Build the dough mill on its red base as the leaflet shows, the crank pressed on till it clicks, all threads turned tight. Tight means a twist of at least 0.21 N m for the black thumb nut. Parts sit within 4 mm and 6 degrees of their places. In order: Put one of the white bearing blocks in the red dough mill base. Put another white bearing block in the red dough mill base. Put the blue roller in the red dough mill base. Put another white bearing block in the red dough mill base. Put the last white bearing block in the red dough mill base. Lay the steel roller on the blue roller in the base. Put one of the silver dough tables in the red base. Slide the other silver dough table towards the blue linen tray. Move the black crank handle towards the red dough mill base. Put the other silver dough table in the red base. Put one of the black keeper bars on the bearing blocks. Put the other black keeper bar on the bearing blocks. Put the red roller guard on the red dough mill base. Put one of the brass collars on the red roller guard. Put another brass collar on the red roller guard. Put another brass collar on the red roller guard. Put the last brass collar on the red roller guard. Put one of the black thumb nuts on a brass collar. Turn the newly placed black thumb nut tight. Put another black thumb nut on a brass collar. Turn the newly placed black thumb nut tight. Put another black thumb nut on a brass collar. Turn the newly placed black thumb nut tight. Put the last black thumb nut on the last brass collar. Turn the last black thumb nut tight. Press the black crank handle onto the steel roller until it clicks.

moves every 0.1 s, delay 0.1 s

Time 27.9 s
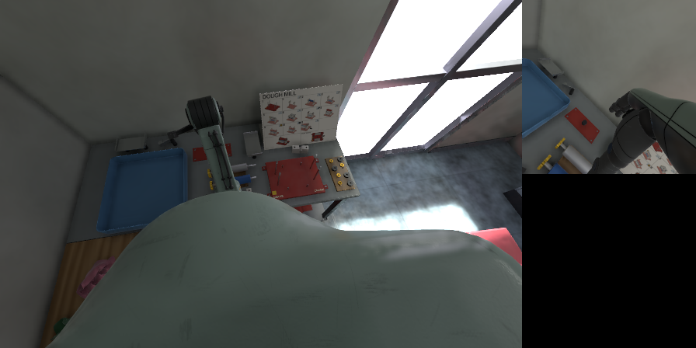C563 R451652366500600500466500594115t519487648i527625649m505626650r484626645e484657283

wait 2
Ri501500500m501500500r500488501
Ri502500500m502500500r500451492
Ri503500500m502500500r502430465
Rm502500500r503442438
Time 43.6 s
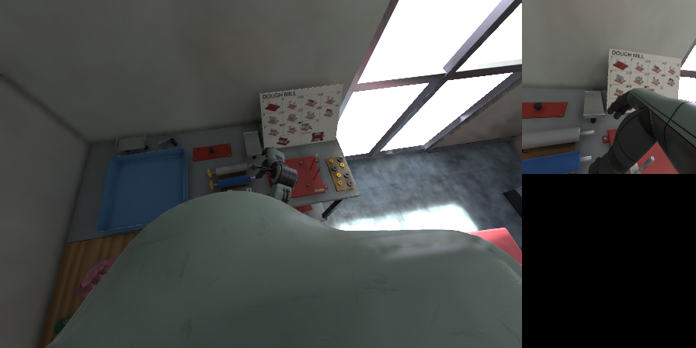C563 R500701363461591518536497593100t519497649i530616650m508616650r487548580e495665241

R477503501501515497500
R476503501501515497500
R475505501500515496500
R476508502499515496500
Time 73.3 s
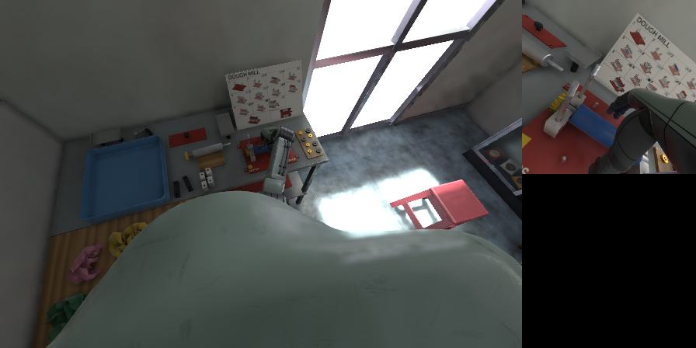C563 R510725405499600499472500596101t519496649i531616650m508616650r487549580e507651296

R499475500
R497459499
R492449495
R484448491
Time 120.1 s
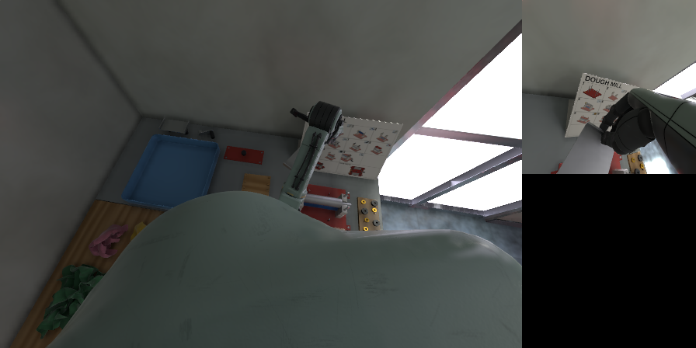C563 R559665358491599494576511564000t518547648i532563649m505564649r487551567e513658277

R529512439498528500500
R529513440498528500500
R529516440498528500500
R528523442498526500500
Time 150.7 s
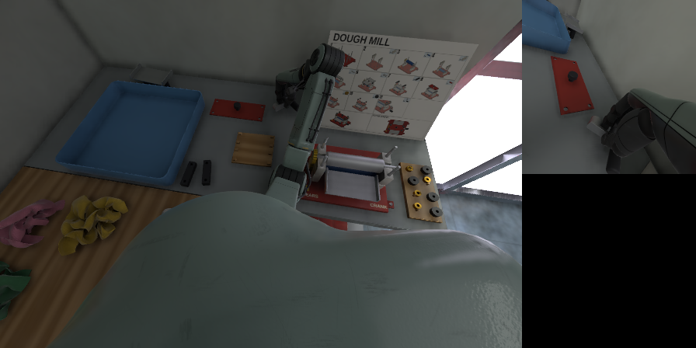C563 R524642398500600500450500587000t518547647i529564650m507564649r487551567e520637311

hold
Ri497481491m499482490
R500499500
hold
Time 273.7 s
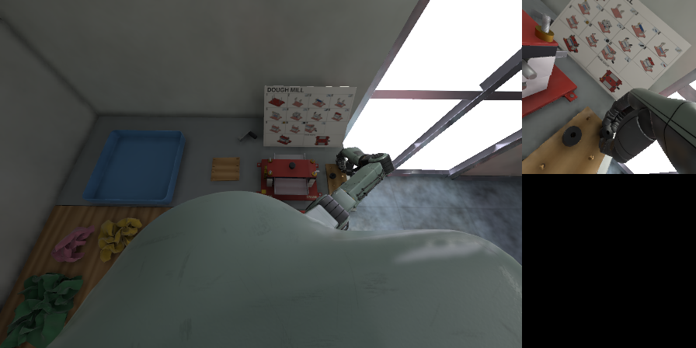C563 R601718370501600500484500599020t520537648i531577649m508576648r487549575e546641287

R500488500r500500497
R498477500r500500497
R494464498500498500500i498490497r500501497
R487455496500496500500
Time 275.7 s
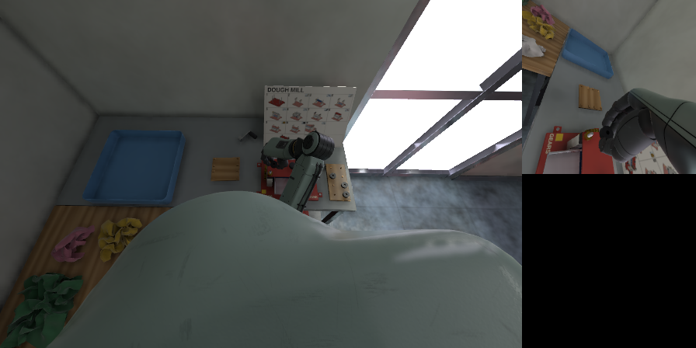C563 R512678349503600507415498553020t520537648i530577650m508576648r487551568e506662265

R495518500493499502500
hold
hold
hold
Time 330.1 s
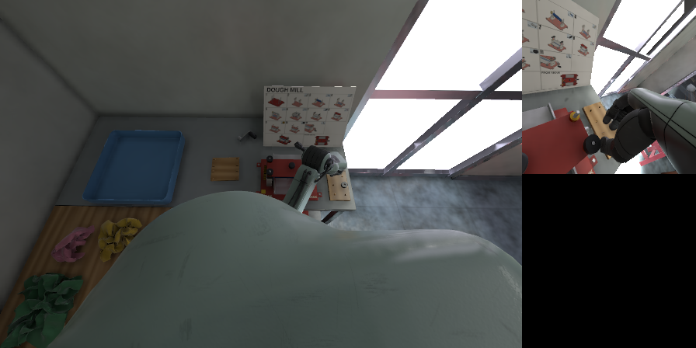C563 R563689347500600500588500548031t513534647i531585650m508584650r487549579e502664259

R484502521t502489502
R498501528t507494501
R513500523t508500501
R525500511t507506500
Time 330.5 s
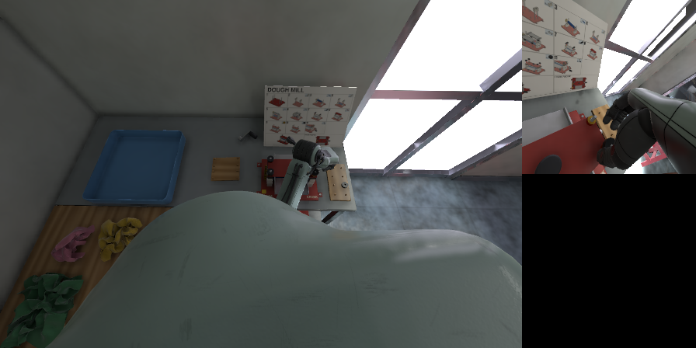C563 R562689355500600499588500548047t519518649i531585650m508584650r487549579e505663264

R526500492t503510499
R518500478t498510499
R502500472t492507499
R485502474t489498500
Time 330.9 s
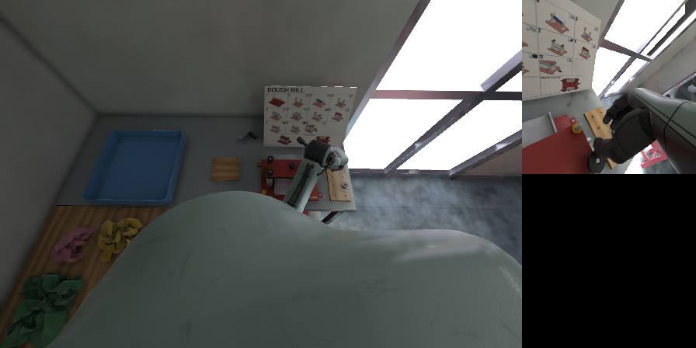C563 R569688349500600500588500547027t525538647i531585650m508584650r487549579e505663261

R474503489t491491501
R472503506t495487502
R482502521t501488502
R496501528t507493502
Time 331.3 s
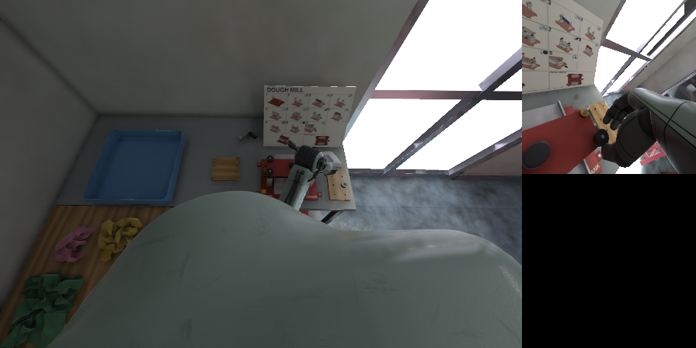C563 R560689352500600500588500548044t512522648i531585650m508584650r487549579e503664260

R513500523t509499501
R526500510t507506501
R526500492t503509500
R519500478t497511499
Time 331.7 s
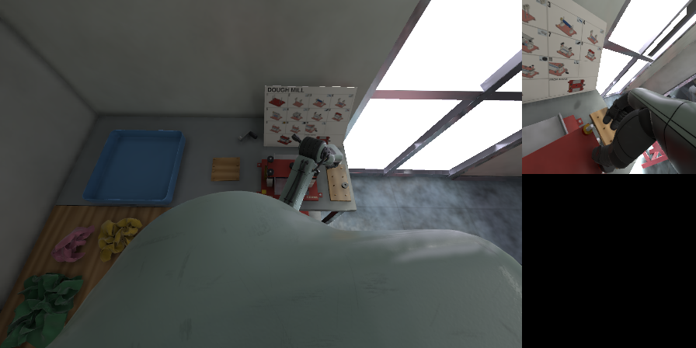C563 R568689355500600500588500548043t530522650i531585650m508584650r487549579e506662265

R502501472t492508499
R485502474t489499500
R474503488t490491501
R471503505t494486502
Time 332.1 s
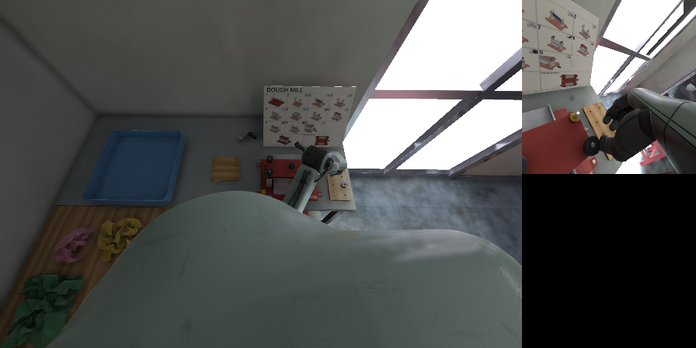C563 R563689347500600500588500548030t513535647i531585650m508584650r487549579e502664259

R480502519t500486502
R493501525t506492502
R509500523t508498501
R520500515t507503500
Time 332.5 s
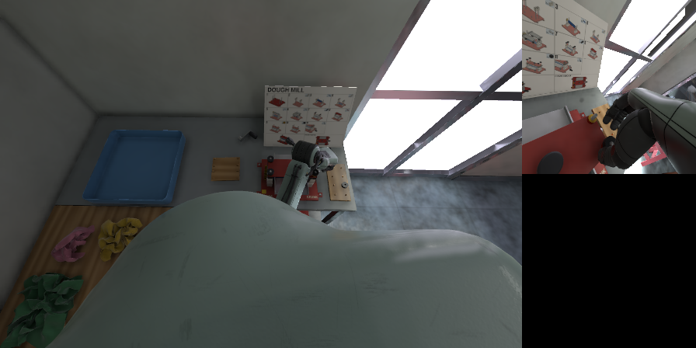C563 R561689355500600499588500548046t517519649i531585650m508584650r487549579e504663263

R524500503t505507500
R525499491t501511499
R517500479t495513499
R507500472t492514499
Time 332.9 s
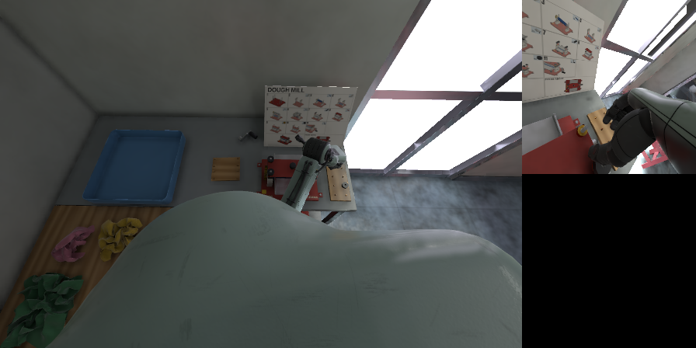C563 R569689353500600501588500547043t537522649i531585650m508584650r487549579e507662263

R495501472t485511499
R485502476t478505500
R480502486t473497501
R480503498t470486504
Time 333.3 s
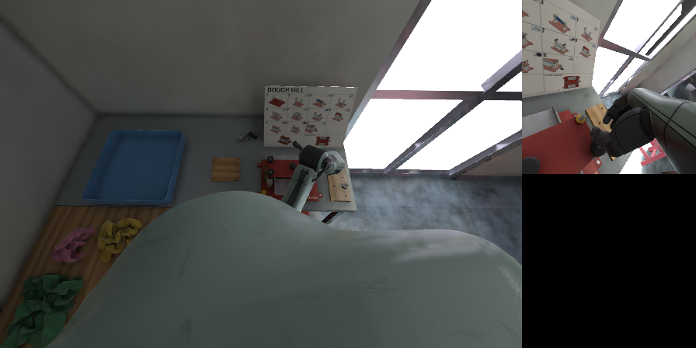C563 R563689348501600502589499546015t541550642i531585650m508584650r487549579e502664257

R486504508t470476505
R494503513t470469505
R505503512t469467503
R515504508t474469502
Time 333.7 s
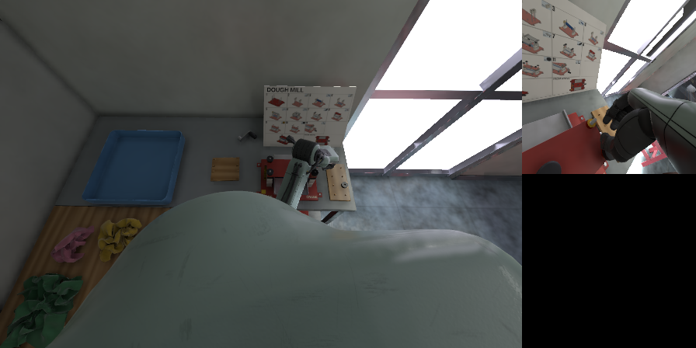C563 R562689356500600501588499547027t517538646i531585650m508584650r487549579e504663264

R521504497t479473500
R524504485t482480498
R518504472t481487497
R508505463t476494497
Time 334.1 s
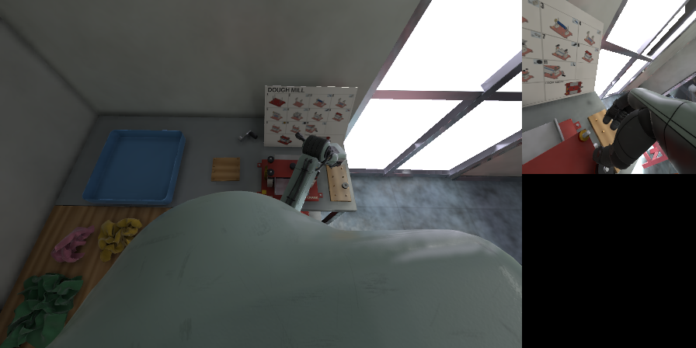C563 R569688354499600501589500546048t529518649i531585650m508584650r487549579e507662264

R494505463t470496497
R484506468t464494498
R479506479t460487498
R479506489t453479498
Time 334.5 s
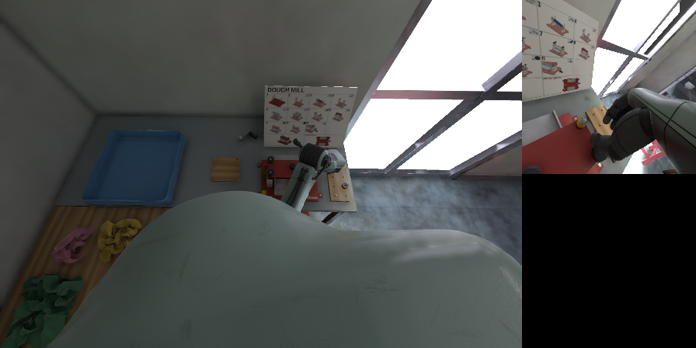C563 R563688349500600502589499545023t537542646i531585650m508584650r487549579e503663257

R482505489t458470499
R487505484t458465499
R492505482t462458499
Rt462456498
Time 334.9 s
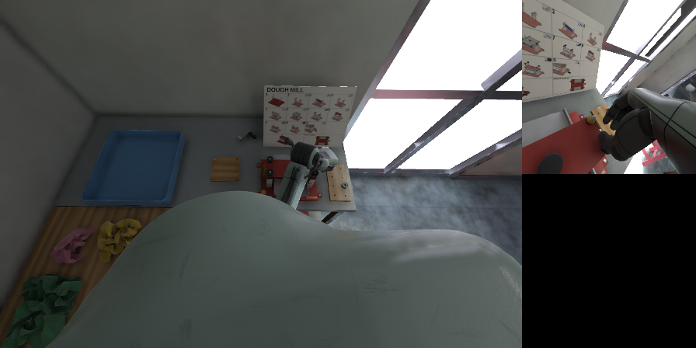C563 R559689348500600500588500547050t499515646i531585650m508584650r487549579e502664258

R500506490t485481497
Rt519512504
Rt526522505
R499500502t521519503
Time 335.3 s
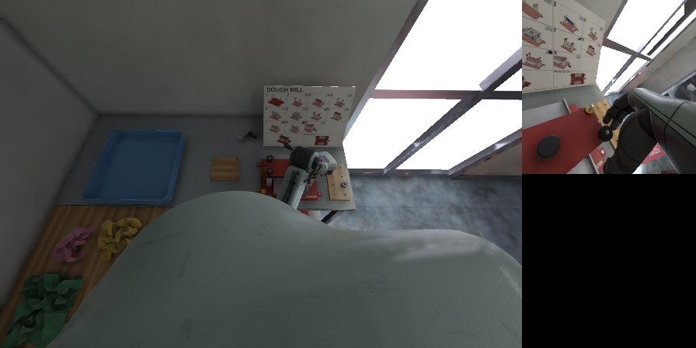C563 R558690347500600500588500548047t509518648i531585650m508584650r487549579e500664256

R499499500t510510500
R499499500
R500500501
hold
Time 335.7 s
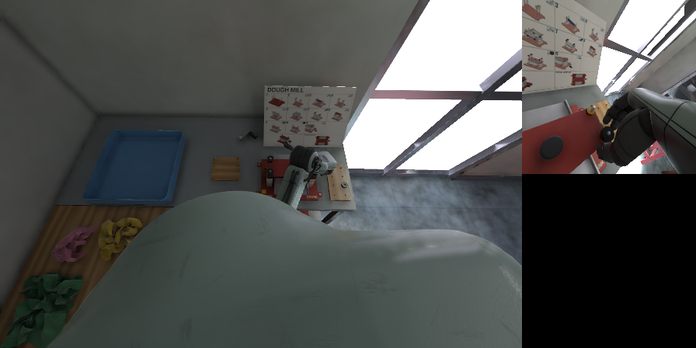C563 R558690348500600500588500548037t519528648i531585650m508584650r487549579e501664257

hold
hold
hold
hold
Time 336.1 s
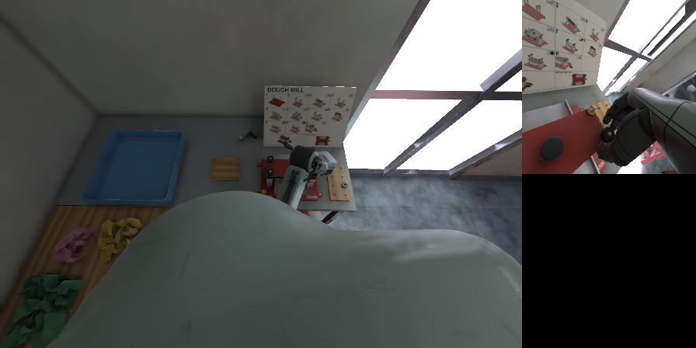C563 R558689348500600500588500548037t519528648i531585650m508584650r487549579e501664257

hold
hold
hold
R500500500500486500500
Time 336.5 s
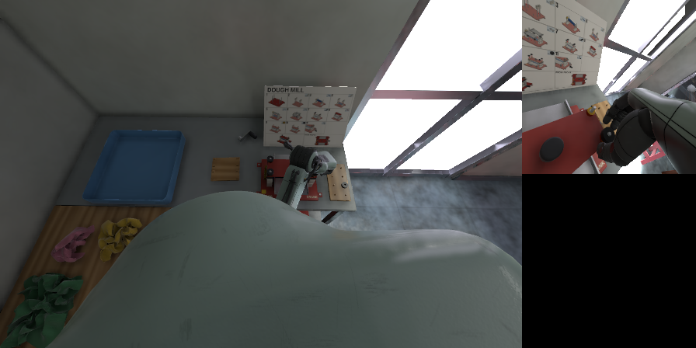C563 R558690348500600500588500548037t519528648i531585650m508584650r487549579e501664257

R500500500500472500500
R501499499500467500500
R501499499500467500500
R500500500501467500500
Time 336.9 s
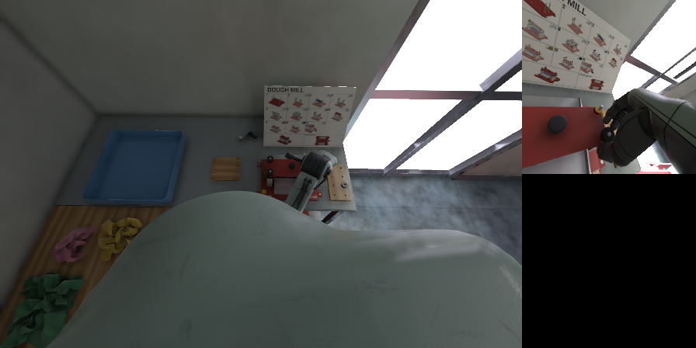C563 R558689348500600499557500582037t519528648i531585650m508584650r487549579e501664254

R500500500501467501500
R501500500500466501500
R501500500500466500500
R501500500500465500500
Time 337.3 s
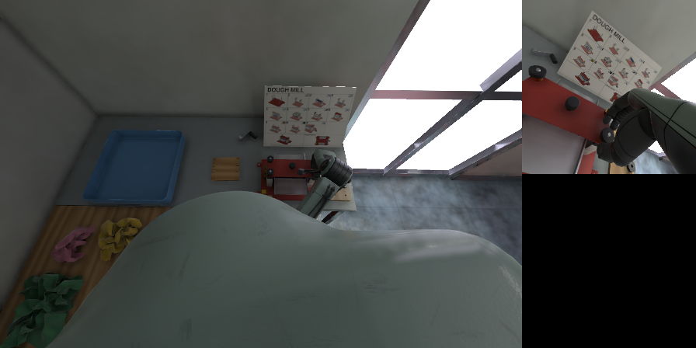C563 R558690348501600500502500600037t519528648i531585650m508584650r487549579e507663258

R500500500500462501500
R500500500500459501500
R501499500500468501500
R501499500499485501500
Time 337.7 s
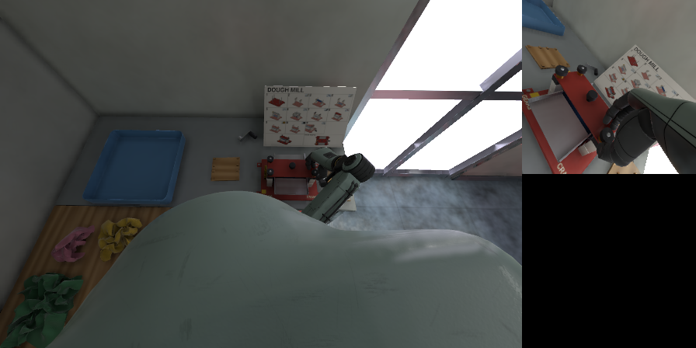C563 R558689348500600501455500589037t519528648i531585650m508584650r487549579e517660266

hold
hold
R500500500500500500500
R500500500
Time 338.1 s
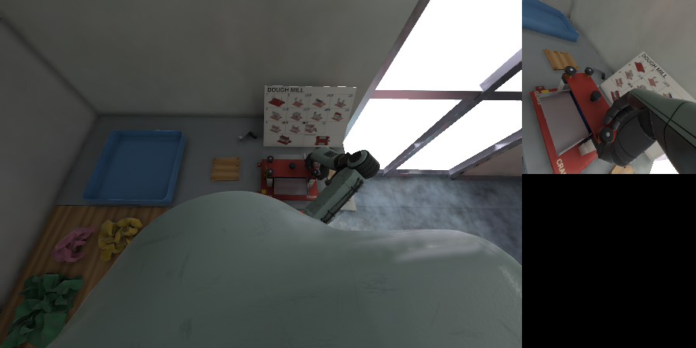C563 R558689348500600500452500588037t519528648i531585650m508584650r487549579e519660268

Rt500502500i499498500m500496500
R500500500t500506500i499494500m500493500
Rt500509500i500491500m500490500
Rt500511500i500490500m500494500
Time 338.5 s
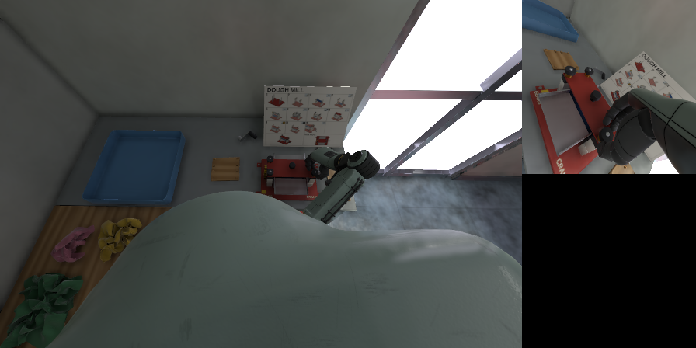C563 R558689348500600500452500588027t519532649i531579650m508577650r487549579e519660268

Rt500498500i500496500m500494500
Ri500496500
Rt502517495i499494498m500493497r500500499
Rt504534489i498487495m499486493r500500496
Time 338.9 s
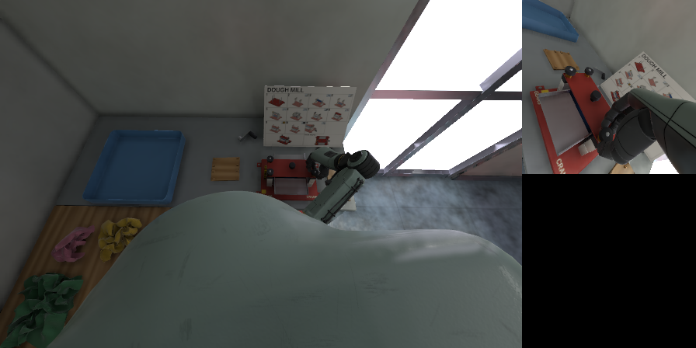C563 R558689348500600500452500588022t519532649i531573650m508572650r487549579e519660267

Rt505545482i497482493m499482490
Ri497482493r500500496
R499500501500509500500i497481492m499481490r500500497
R499500501500526500500r500500497
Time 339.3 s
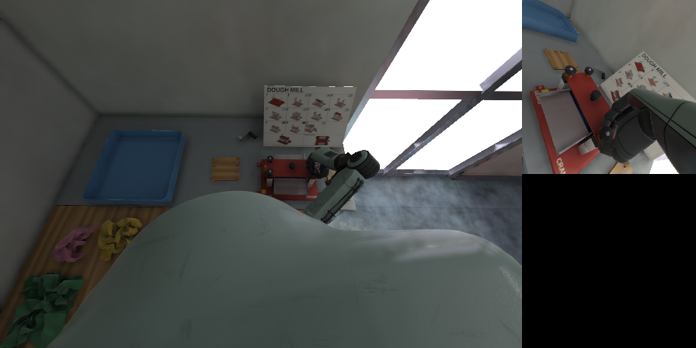C563 R558690348500600500462500592018t518534649i531573649m510571649r487549574e517660266

R498500500500538500500t506542482i497481493r500501497
R498500500500539500500
R498500500501537499500t508540484i496484494m496481491r500501497
R498500501501535499500t509537485i496486494m496482491r500501497
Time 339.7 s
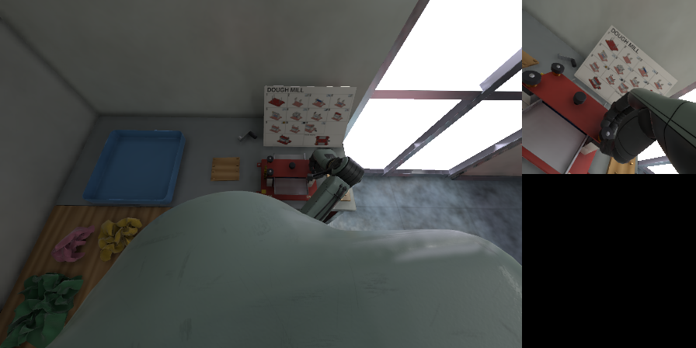C563 R558690348500600500512500599018t516535648i532572649m510572650r487550571e507663258

R498499501501523500500t510536487i496486495m497483492r500501497
R499499501500509500500t510535487r500501498
Rt510536486r500501499
hold
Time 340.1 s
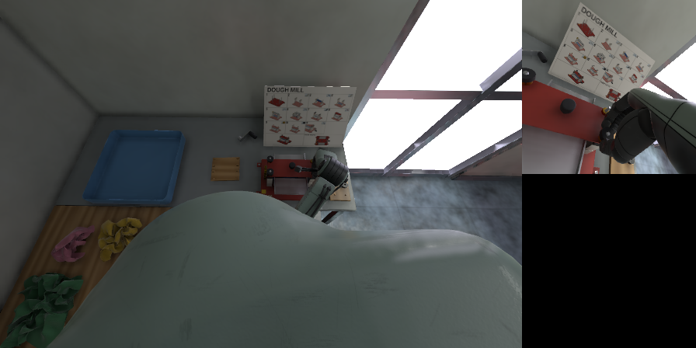C563 R558689348500600500532501595019t517535649i530573649m509572650r487551568e504664256

R499500501501501499500
R499500501500511500500
R499500501500524500500
R498500501500531500500
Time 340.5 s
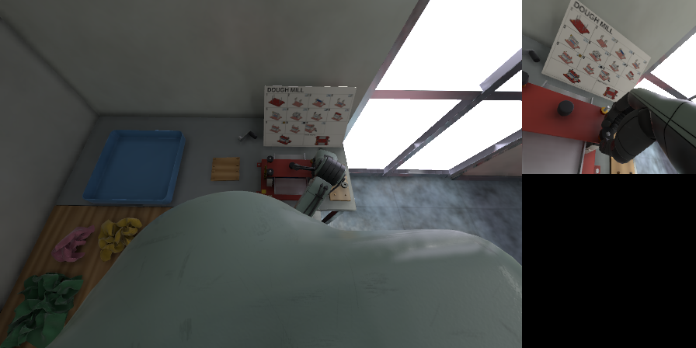C563 R558690348500600500553500585019t517535648i530573650m509572650r487552568e502664254

R498500501500534500500
R498500501500534500500
R498500502500534499500t511535487
R499500502500529499500
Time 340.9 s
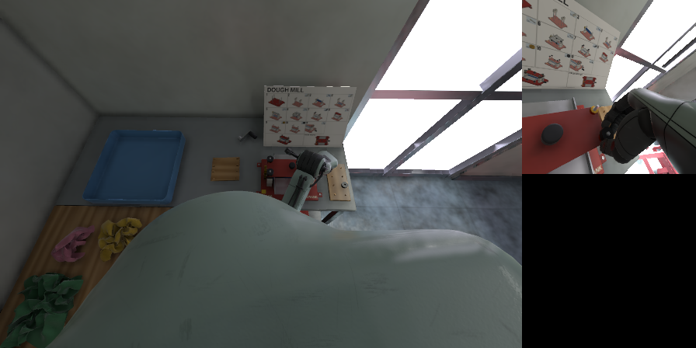C563 R558690348500600500585500553019t515535648i530573649m509573650r487552568e501664256

R499499501500516500500
hold
hold
R499500501500515500500t514535487
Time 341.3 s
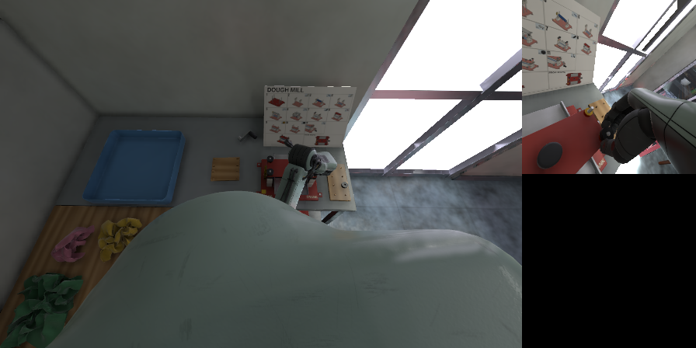C563 R558689348500600500591500542019t515535648i530573649m509573650r487552568e501664258

R499500502500530500500
R498500502499536500500
R498500502499534500500t515535487m498481491
R499500502500521500500
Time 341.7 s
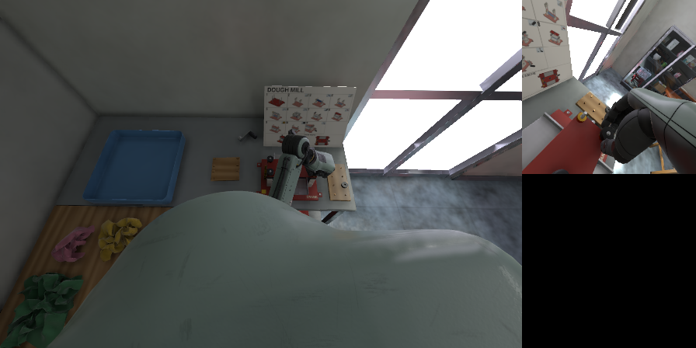C563 R558690348500600500600500496019t513536648i530572649m509575650r487552568e503662268

R499499501500508500500
Rt519536486m498479490
hold
Rt515527491i498489496m498484493
